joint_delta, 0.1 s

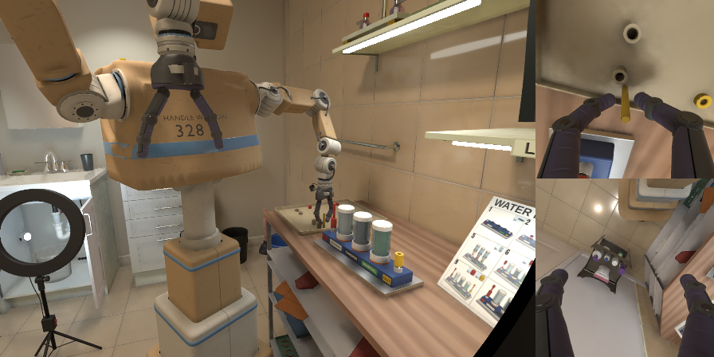R joints 134 27 -95 120 -83 41 93, 293 -186 1235, 0 0 -100, 0 100 0, 126, tips 0 -74 146, 0 74 147. L joints 36 94 -98 112 -29 -16 -1, 113 522 847, 0 0 -100, 15 99 0, 21, tips 0 19 146, 0 -18 147. Torso joints 621. Base. Camera 765 -442 1286, -70 68 -22, 70 71 -2

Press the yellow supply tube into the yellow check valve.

Ri500500500 L500500500501500500500491t500496500i500505500 B500500500
